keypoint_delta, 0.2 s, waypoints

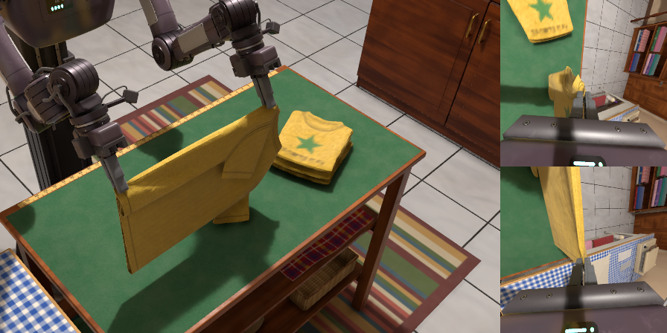R -198 811 785, 36 85 -39, 59 -53 -61, 3. L 87 812 1061, 37 85 -38, 59 -53 -61, 3. Base. Camera 1121, 4 69 72, 100 -6 0

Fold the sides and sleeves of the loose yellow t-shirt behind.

R490530509503498499497502505 L490530510497502503503498497 B500500500
